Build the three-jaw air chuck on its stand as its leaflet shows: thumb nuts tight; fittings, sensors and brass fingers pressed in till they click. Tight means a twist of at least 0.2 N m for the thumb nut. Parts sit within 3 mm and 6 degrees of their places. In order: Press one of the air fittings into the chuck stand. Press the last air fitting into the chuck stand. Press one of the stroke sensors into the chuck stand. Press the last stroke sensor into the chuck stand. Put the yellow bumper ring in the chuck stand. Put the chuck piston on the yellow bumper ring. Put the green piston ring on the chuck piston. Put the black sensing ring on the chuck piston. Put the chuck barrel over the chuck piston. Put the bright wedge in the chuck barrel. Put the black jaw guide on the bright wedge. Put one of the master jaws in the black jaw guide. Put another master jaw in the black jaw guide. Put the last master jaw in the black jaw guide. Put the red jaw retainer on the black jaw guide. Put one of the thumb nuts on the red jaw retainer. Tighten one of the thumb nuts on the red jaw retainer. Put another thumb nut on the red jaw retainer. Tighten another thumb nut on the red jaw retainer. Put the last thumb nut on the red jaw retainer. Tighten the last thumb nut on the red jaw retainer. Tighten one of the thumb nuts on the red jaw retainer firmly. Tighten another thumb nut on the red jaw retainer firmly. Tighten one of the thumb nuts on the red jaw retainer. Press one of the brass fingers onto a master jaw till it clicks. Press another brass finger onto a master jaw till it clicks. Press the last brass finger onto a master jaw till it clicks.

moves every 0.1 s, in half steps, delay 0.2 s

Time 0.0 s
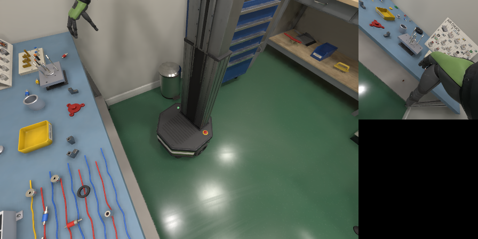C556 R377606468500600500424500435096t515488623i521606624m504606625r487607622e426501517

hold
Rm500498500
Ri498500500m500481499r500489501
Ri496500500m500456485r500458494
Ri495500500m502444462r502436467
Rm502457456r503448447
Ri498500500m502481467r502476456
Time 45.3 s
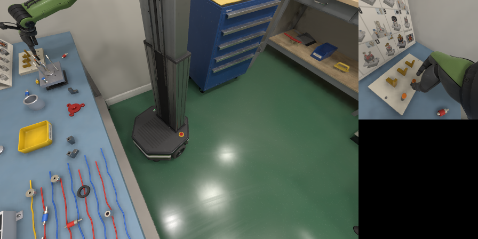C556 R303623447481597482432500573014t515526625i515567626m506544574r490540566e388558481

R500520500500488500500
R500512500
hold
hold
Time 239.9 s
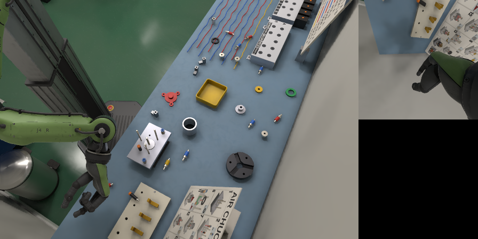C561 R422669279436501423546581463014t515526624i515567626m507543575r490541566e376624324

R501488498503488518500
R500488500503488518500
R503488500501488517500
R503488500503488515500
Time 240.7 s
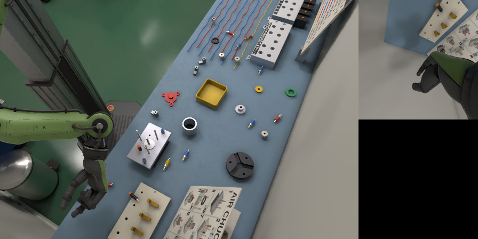C561 R423664278452490413531591472014t515526624i515567626m507543575r490541566e374621322

hold
hold
R500494500500496506500
R503490500501490514500
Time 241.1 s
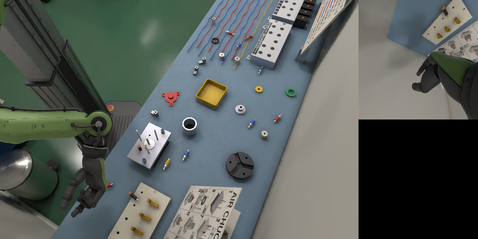C561 R424662278458488410525594475014t515526624i515567626m507543575r490541566e374620322

R503490500503488518500
R504490501503488518500
R504488501501488517500
R504488501501488517500
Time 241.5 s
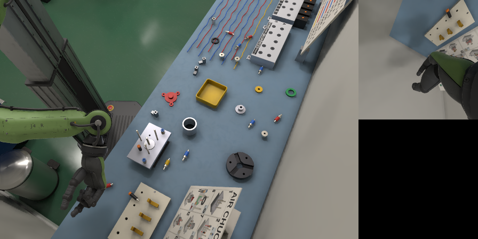C561 R425661278464485408519596477014t515526624i515567626m507543575r490541566e374619321

R504490501503488518500
R504492501503488518500
R504490501501488517500
R506490502501488517500
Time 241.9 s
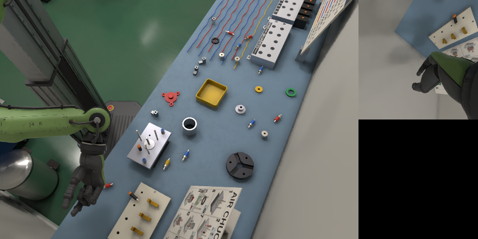C561 R426659278475482405508598480014t515526624i515567626m507543575r490541566e374617321

R505490504501488517500
R505492504501488517500
R506492502503488518500
R506492502502488520500
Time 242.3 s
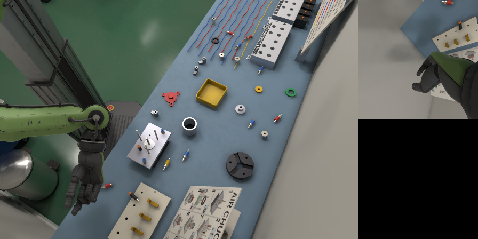C561 R428657278486481403497598481014t515526624i515567626m507543575r490541566e373615320

R505492504500488518500
R505492504501488517500
R506492502501488517500
R506492502501490517500
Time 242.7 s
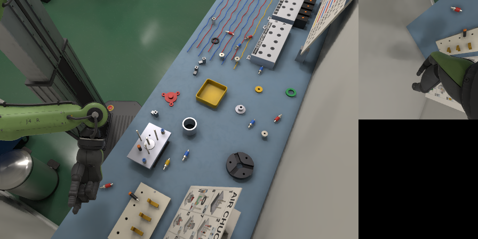C561 R429655279497481402485597481014t515526624i515567626m507543575r490541566e373613319

R506492505501490517500
R506492505500488518500
R506494505500488518500
R506494505500488518500
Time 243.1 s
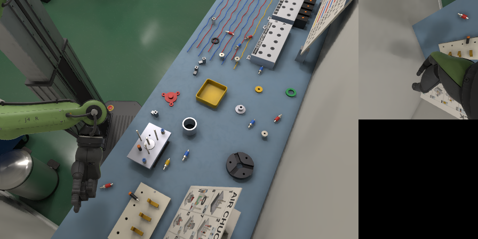C561 R431654279507482402475595480014t515526624i515567626m507543575r490541566e373612318

R506494505500488518500
R506494505500488518500
R506496505501490517500
R506496505500490518500
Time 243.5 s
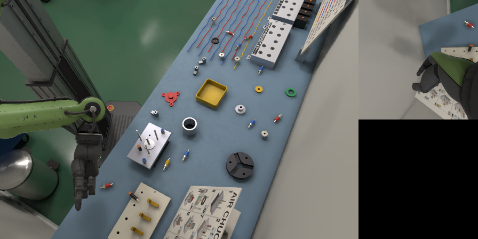C561 R433653281520484403463590477014t515526624i515567626m507543575r490541566e373609317

R508494507500488518500
R508494507500488518500
R508496507500488518500
R505496507500490518500
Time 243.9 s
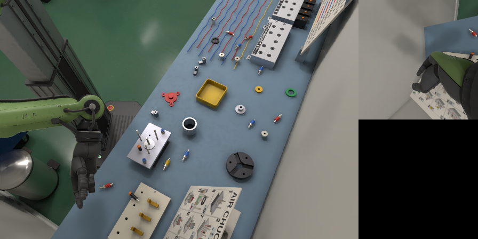C561 R435652282530488405453584474014t515526624i515567626m507543575r490541566e373608317

R505496507500490518500
R506496508500488518500
R506496508500488518500
R506496508501488517500
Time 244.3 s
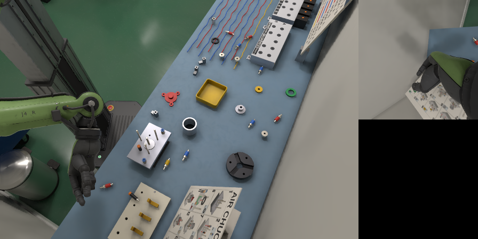C561 R436651283538492408445578471014t515526624i515567626m507543575r490541566e373607316

R506498508501488517500
R506498508500488518500
R506498508500490518500
R506498508500490518500
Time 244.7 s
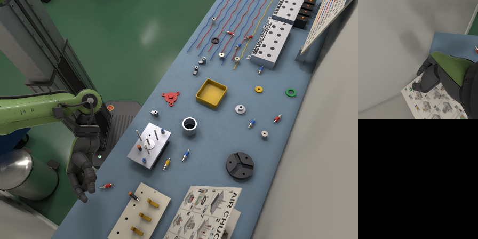C561 R438651285547498412438570465014t515526624i515567626m507543575r490541566e374605316

R506498508498488517500
R505498510498488517500
R505498510500488518500
R505500510500490518500
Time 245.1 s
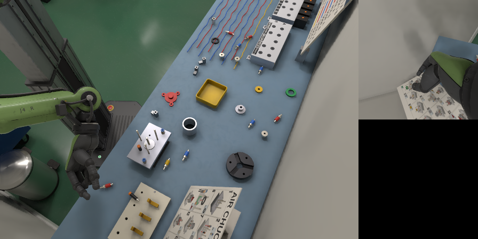C561 R439651287554504416432562460014t515526624i515567626m507543575r490541566e374604315

R505498510500490518500
R505498510498488517500
R505500510498488517500
R505500510500488518500
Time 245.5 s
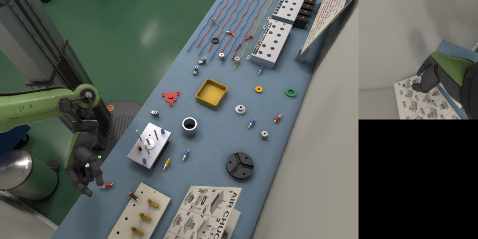C561 R441651289559512420428552454014t515526624i515567626m507543575r490541566e374603315

R505500510500488518500
R504500511500488518500
R504500511500490518500
R504500511498490517500
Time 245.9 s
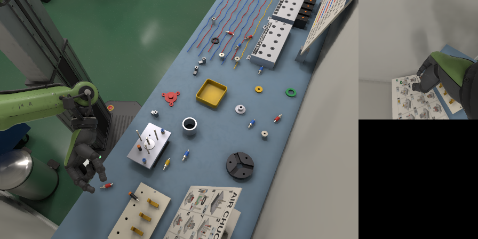C561 R442651291564519426426542447014t515526624i515567626m507543575r490541566e375600314

R504500511498488517500
R504502511498488517500
R504502511500488518500
R504502511499488520500
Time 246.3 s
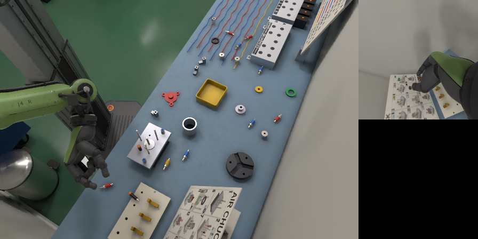C561 R443652293567527431426531441014t515526624i515567626m507543575r490541566e376599314

R502500510497488519500
R501500511498490517500
R502502513498490517500
R502502513500488518500
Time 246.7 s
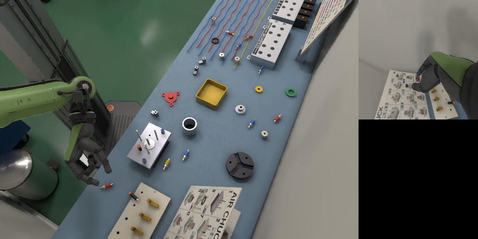C561 R444653296568537437428519433014t515526624i515567626m507543575r490541566e377597313

R501502511497488519500
R501502511498488517500
R502502510498490517500
R502502510500490516500
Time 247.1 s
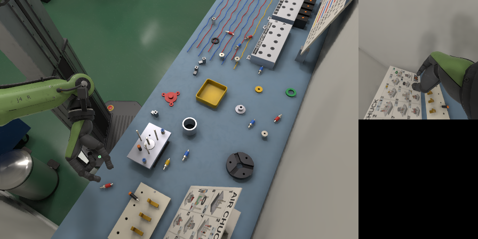C561 R444653299568545442432509427014t515526624i515567626m507543575r490541566e377595313

R501502508500492513500
R499502507499492510500
hold
R500500503
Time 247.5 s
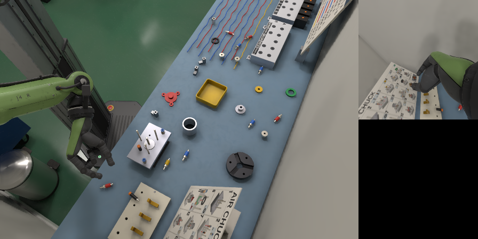C561 R444654301566551446436502423014t515526624i515567626m507543575r490541566e378595313

hold
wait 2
R500504500
R500512500e499514502
R500522500e499526502
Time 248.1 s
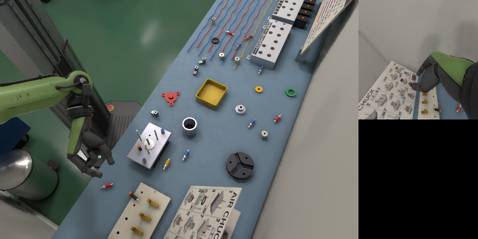C561 R444655301566553447437500422014t515526624i515567626m507543575r490541566e378594312

R502530501499500502500e499536502
R502538501e500542500
R502546501e499546502
R502554501e497548500
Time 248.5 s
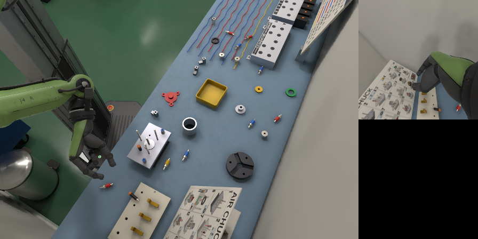C561 R444660301566553447437500422014t515526624i515567626m507543575r490541566e378601312

R500556500e496548502
R500554503e497548500
R500552503e497546500
R500548503e499546502
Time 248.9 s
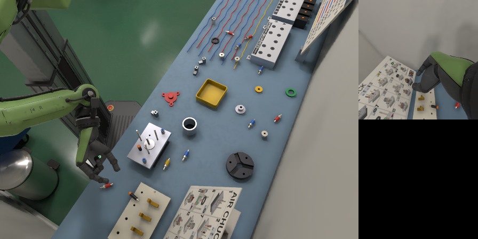C561 R444670301566554448438500422014t515526624i515567626m507543575r490541566e378609312

R502546501e500546500
R503546503e499548502
R503548503e499548502
R500548503e499546502
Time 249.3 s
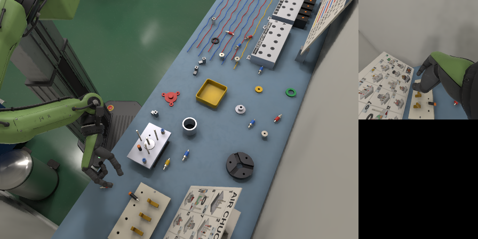C561 R444681301566554448438501422014t515526624i515567626m507543575r490541566e378621312

R500548503e500546500
R502550501e497546500
R502550501e497548500
R502548501e499548502
